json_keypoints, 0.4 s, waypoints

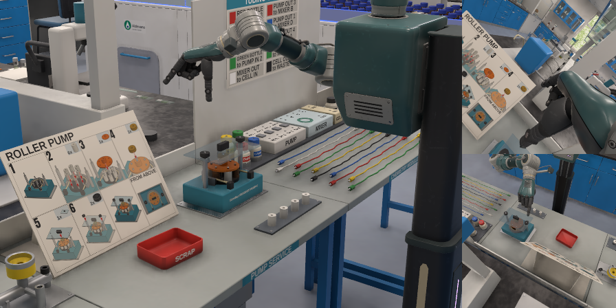R 562 30 340, 30 11 -95, 88 35 32, 72, tips 15 -12 123, 15 106 124, 6 43 75, -10 40 66, -21 39 60. Base. Camera -528 1342 768, 56 -76 -33, -81 -59 0
{"arm": {"points": [526.2, 16.8, 453.6, 521.4, 14.4, 325.2, 602.4, 46.1, 354.4], "thumb": [15.1, -12.3, 123.0], "index": [15.5, 105.5, 123.8], "middle": [6.3, 43.4, 74.8], "ring": [-10.1, 39.8, 66.3], "little": [-21.2, 38.7, 59.8]}, "base": [0.0, 0.0, 0.000]}

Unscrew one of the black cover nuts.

{"arm": {"points": [522.9, -17.9, 432.0, 476.4, -18.4, 312.3, 567.9, -19.6, 311.8], "thumb": [14.9, -12.0, 123.1], "index": [15.7, 105.6, 124.2], "middle": [6.3, 43.4, 74.7], "ring": [-10.1, 39.6, 66.0], "little": [-21.7, 39.1, 60.3]}, "base": [-0.2, 0.1, 0.000]}
